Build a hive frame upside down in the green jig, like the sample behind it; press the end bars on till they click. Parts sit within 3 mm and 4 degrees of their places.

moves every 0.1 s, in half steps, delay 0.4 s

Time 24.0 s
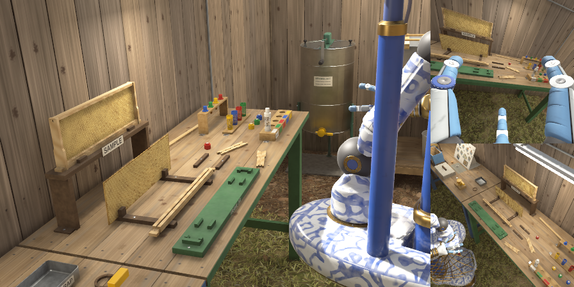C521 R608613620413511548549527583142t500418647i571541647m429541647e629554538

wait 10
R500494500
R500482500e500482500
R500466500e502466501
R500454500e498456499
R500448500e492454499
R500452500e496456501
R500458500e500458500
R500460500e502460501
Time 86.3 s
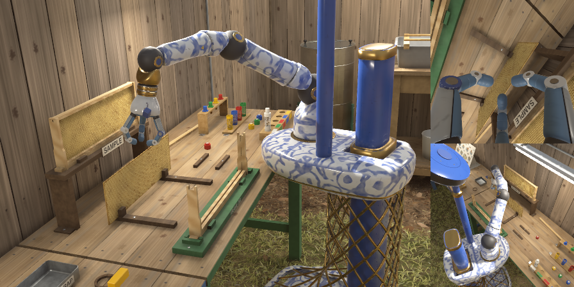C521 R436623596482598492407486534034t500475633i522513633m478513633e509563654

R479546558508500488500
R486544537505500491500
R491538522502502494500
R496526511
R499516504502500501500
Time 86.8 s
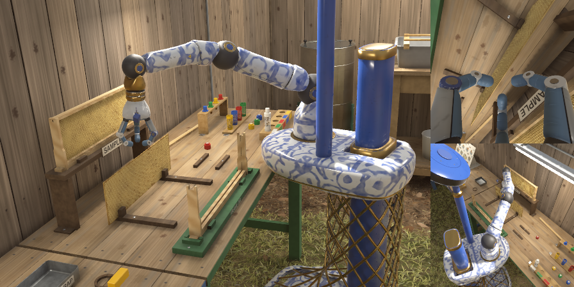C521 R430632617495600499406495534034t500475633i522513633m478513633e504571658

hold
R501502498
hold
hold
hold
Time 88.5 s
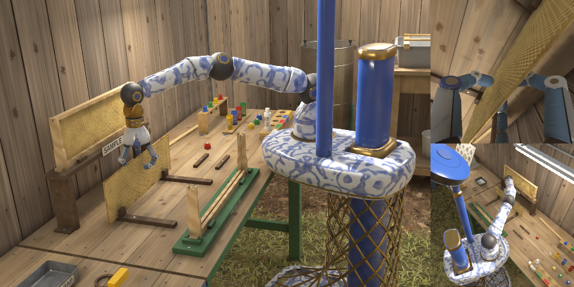C521 R428657621498600501406498535034t500475633i522513633m478513633e499583660

R500510500
R500506500
hold
hold
hold
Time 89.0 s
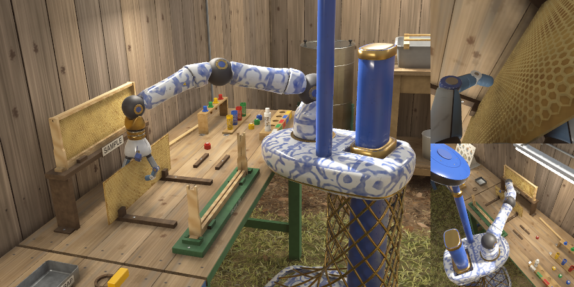C521 R428665621498600500406498535034t500475633i522513633m478513633e498586661

Rt500505500i495497500m505497500
hold
Rt500505500
Rt500504500i495497500m505497500
Ri495497500m505497500
Rt500503500i495497500m505497500
Rt500504500i495497500m505497500
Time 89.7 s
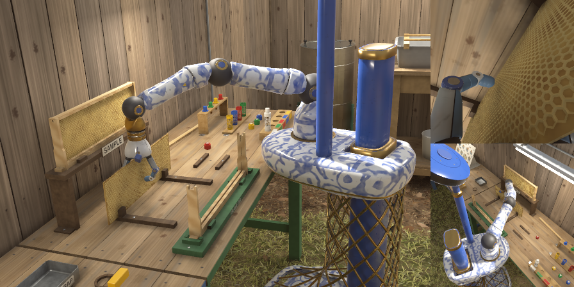C521 R428665621498600500406498535026t500479633i518511633m482510633e498586661

Rt500504500i495497500m505497500
Rt500505500i495497500m505497500
Rt500505499i495497499m505497499
Rt500505499i495497499m505497499
Rt500500499i497498499m503498499
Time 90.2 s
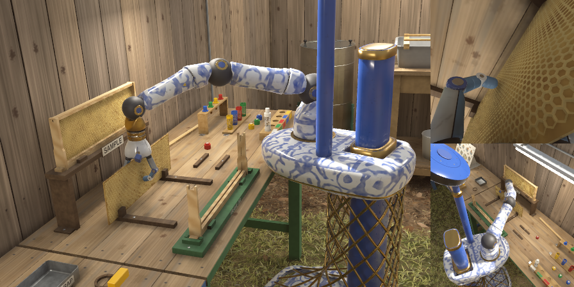C521 R428665621498600500406498535012t500484633i512507633m488507633e498586661

Rt500502498i497498497m504498497
Rt500505496i494496494m507496494
Rt500507495i491495492m509495492
Rt500506496i492495493
Rt500506496i492495494
hold
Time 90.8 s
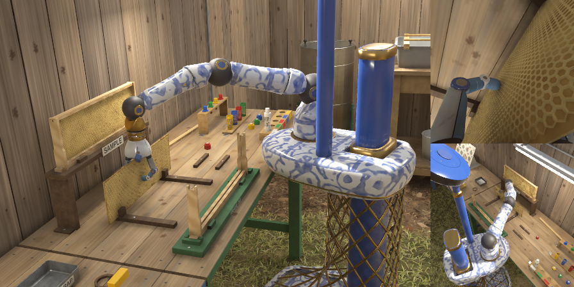C521 R428665621498600500406498535001t500489632i506504632m494504632e498586661

hold
R501498498i492495494
R501492498
R503478499t500506496
R504464501
R511450499m508494493
R520438496
R539430490500500500500t500506496
R553428486
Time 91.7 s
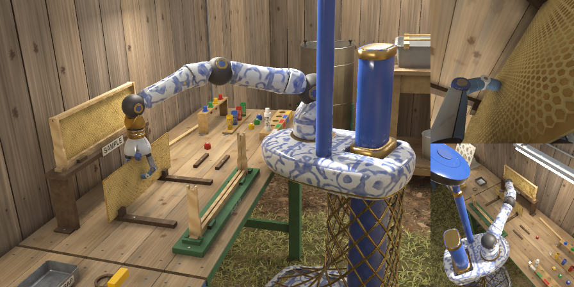C521 R428661621498600500406498535001t500489632i506504632m494504632e499584661

R568434478e537424516
R579440471
R586446467499500497500t500507496
R587450465
R589452464499500496500
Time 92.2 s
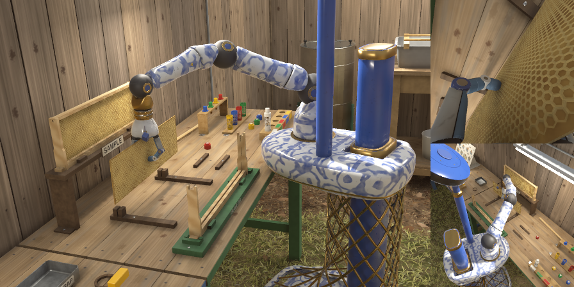C521 R438645619497600500406497535000t500489632i506504632m494504632e503571665

R590454462
R592456462497500495500
R592456462e546452494
R591456464e549454491
R593458467e549458491
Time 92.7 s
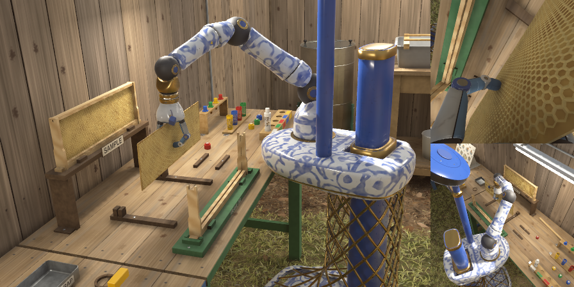C521 R463630608498600501406498535000t500489633i506504632m494504632e517551668

R583468472e542466493
R571480477e528480498
R550494482501500498500e508494502
R530506491e497502503
R514510494
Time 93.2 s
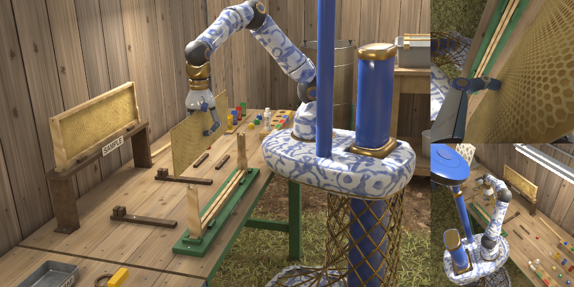C521 R485621600499600500406499534000t500489633i506504632m494504632e528540667

R505510497499500497500
hold
hold
hold
R500500500
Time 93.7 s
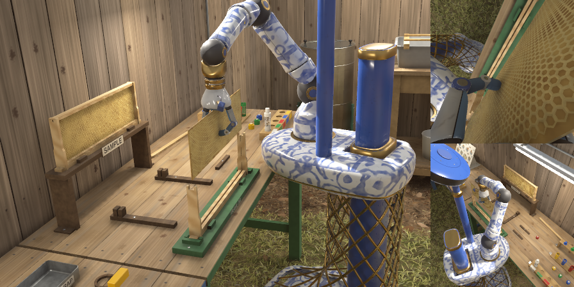C521 R495621597500600500406500535000t500489633i506504632m494504632e531538667

hold
hold
hold
R499502502
R499506502
R499508502
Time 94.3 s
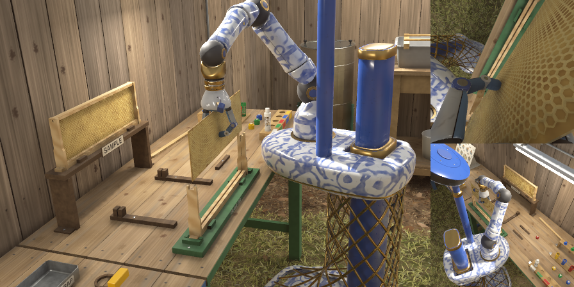C521 R495622597500600500406500535000t500489633i506504632m494504632e531538667

R497510501
R497512501
R500514500
R500512500501498503500
R500512500
R500512500500500500500
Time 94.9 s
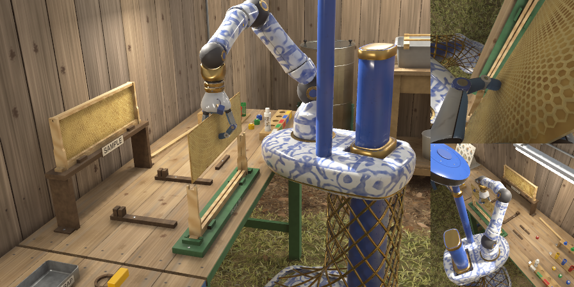C521 R495624597500600500406500535000t500489633i506504632m494504632e530539667

R500510500
R500508500
R500506500
hold
hold
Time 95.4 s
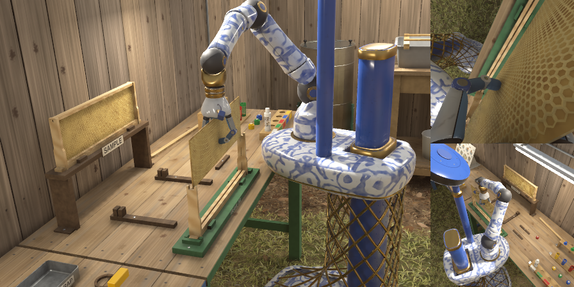C521 R495628597500600500406500534000t500489633i506504632m494504632e528540666

hold
R501504503
R499512502
R500522500
R501532498
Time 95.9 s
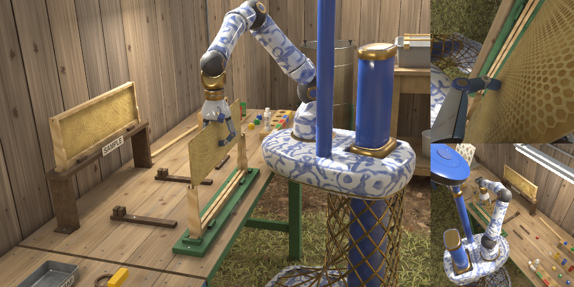C521 R495629597500600500406500534000t500489633i506504632m494504632e528540666

R501542498
R500548500
R499554502
R502556501
R502556501500500500500
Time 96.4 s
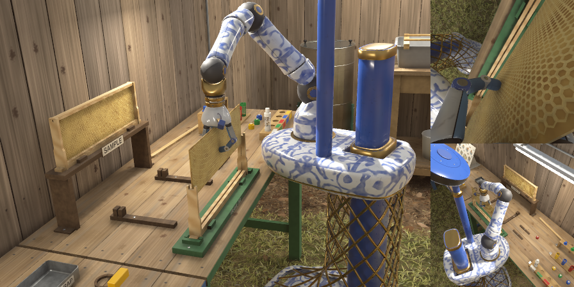C521 R495636597500600500406500534000t500489633i506504632m494504632e525543665

R500554500e482518484
R500550500
R500546500
R502536501
R501526503
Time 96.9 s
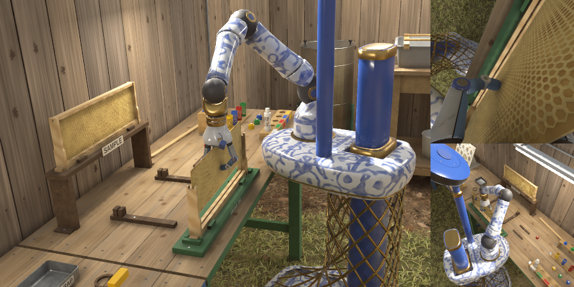C521 R495650597500600500406500534000t500489633i506504632m494504632e520547663

R500514500
R500506500
R500502500
hold
hold
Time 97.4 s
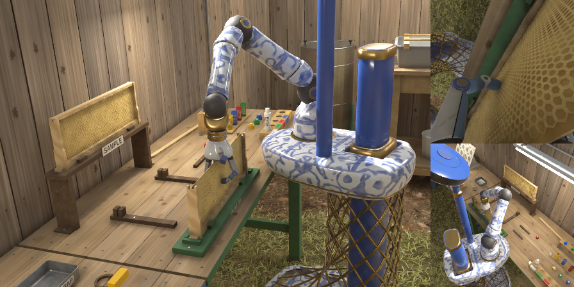C521 R495661597500600500406500534000t500489633i506504632m494504632e516552660

R500498500
hold
R500500500
hold
Rt500504497i495497496m505497496
Rt500501499i499499499m501499499
Rt500499500i501500500m499500500
Rt500498500i501501500m499501500
Rt500498500i502501500m498501500
Rt500497500i502501500m498501500
Rt500493500i507504500m492504500
Rt500488500i512507500m488507500
Rt500486500i515508500m485508500
Rt500491500
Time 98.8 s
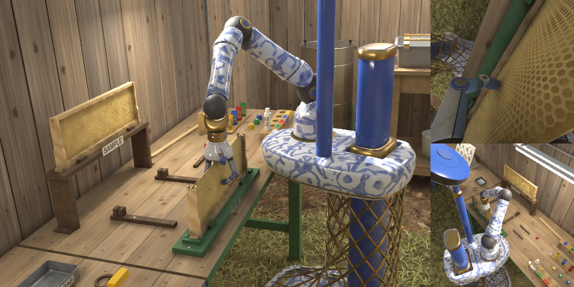C521 R495661597500600500406500534005t500487633i508505632m492505633e516552660

hold
hold
hold
R497500501
R497498501
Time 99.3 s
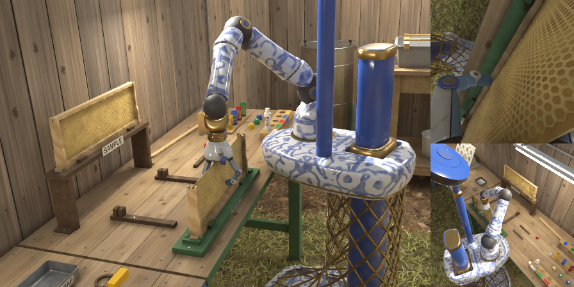C521 R495661597500600500406500534037t500472633i522513632m477513633e516552660

R497488501
R497474501
R497454501
R497436501
R499424502
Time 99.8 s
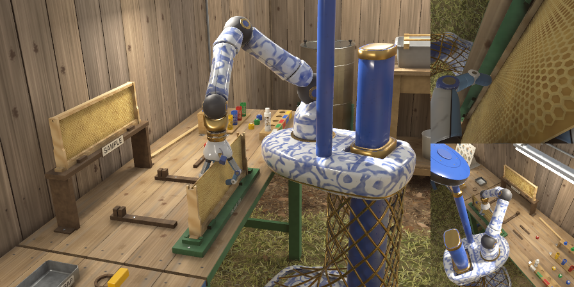C521 R494660597500600500406500534040t500472633i524514632m476514633e516552660

R496420505500504500500
R488428511499510504500
R479444520498516506500
R471464533497522510500
R464480541498528514500
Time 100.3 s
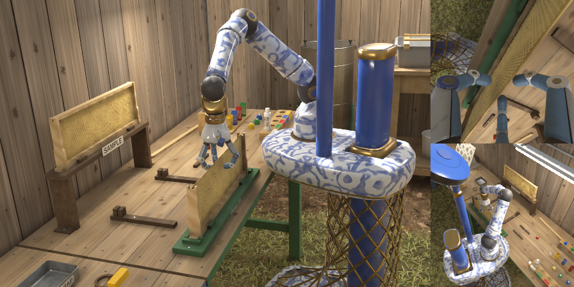C521 R493642598499600500406499535040t500472633i524514632m476514633e522545665

R460492546498534514500e535476509
R462500547495536515500e534478507
R466508548495536515500e529480509
R470516553495534515500e525482506
R472520554495534515500
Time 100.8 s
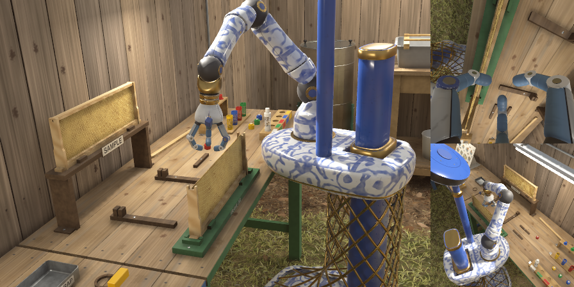C521 R485634607490599499417492556040t500472633i524514632m476514633e531538670

R475522553495536515500
R478526556493536515500
R479528558493534515500
R481530559492534512500
R483530560492536512500
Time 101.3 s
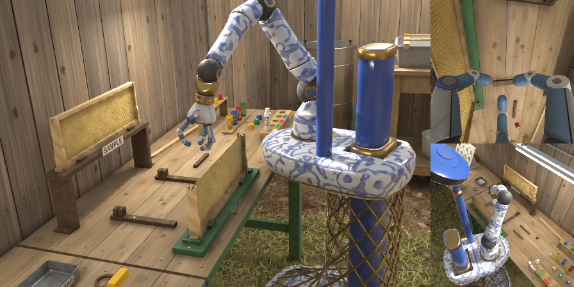C521 R477637619477597499439486578040t500472633i524514632m476514633e537534671

R484530564490536511500
R485528565490536511500
R487528567489536509500
R487528567489536509500
R487526572487536508500
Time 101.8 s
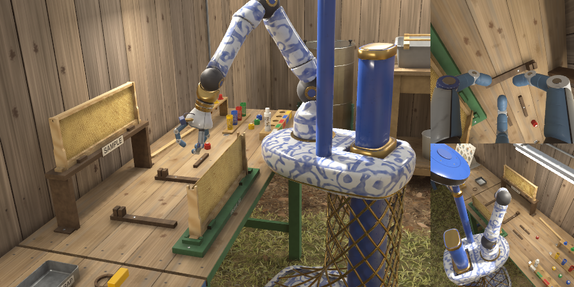C521 R471646637465594502473488596040t500472633i524514632m476514633e540532671

R487524572487534508500
R487524572486534506500
R487522572486534506500
R489520574484536505500
R491518573484536503500
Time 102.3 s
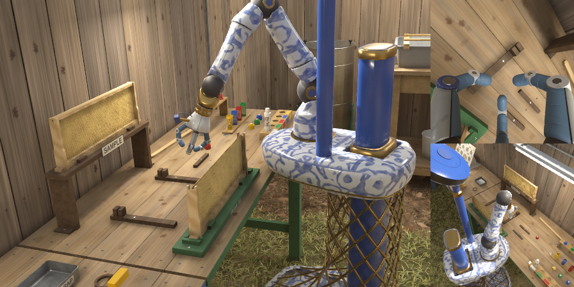C521 R467653654459591503504498600040t500472633i524514632m476514633e540533672

R489516574484534503500
R488516576482534503500
R488514576483534501500
R489512579483534501500
R489510579483534501500
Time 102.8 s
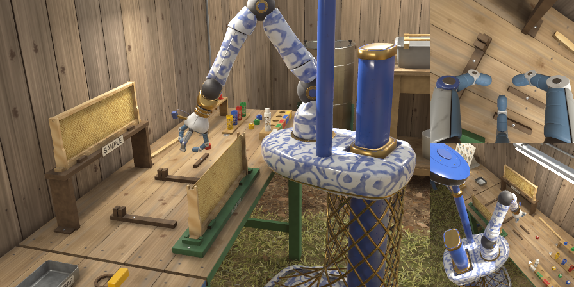C521 R464660675457590503539515591040t500472633i524514632m476514633e536535674

R491510575482534498500
R491508575482534496500
R490506577484536497500
R489506574485536495500
R487504573485534495500
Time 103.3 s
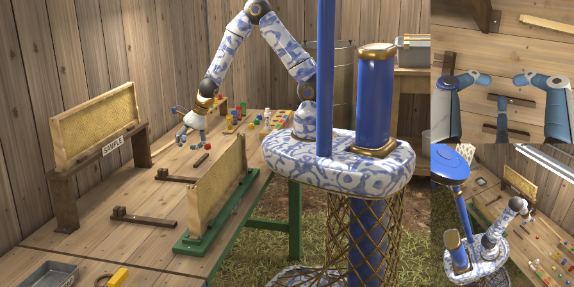C521 R461663694457590503563528573040t500472633i524514632m476514633e535540691

R489502574485534493500e509534549
R487500572486534491500
R486500569489536490500
R487498567489536488500
R487498565490534486500
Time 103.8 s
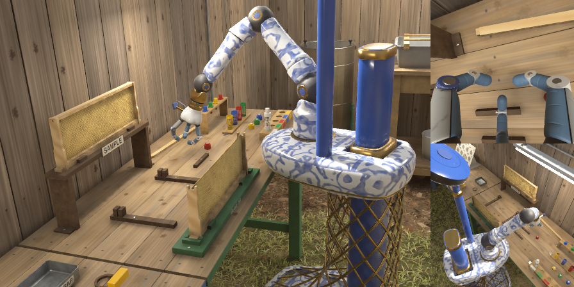C521 R458665716463593502585533540040t500472633i524514632m476514633e540551716

R488498563492534487500
R486498563492534487500
R487500561492534485500
R487502561495536484500
R483504558495534484500
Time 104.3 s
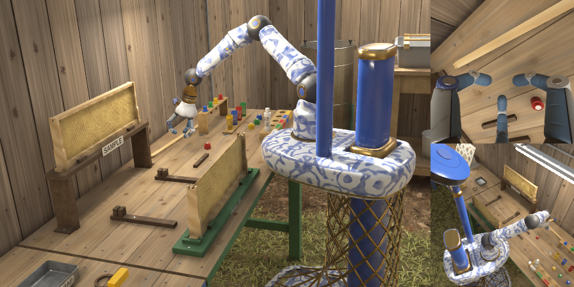C521 R454665734475597502597525506040t500472633i524514632m476514633e538561723

R483506558495534484500e460566506
R486510556497532484500e457574503
R486516550498528487500e456576494
R488522538499524489500e458578493
R494528525501516492500e470566495
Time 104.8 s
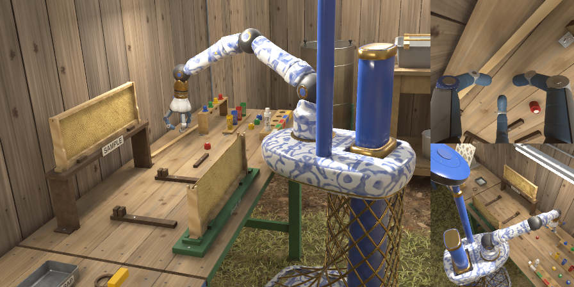C521 R451665749489599500597510477040t500472633i524514632m476514633e530571725

R497528516501508496500
R498520508501504498500
R497512501
R500508500
hold
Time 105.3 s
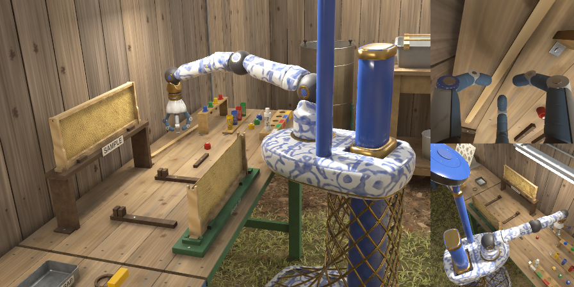C521 R449671759500600498590499456040t500472633i524514632m476514633e520591724

hold
hold
R500498500
hold
hold
R500504500
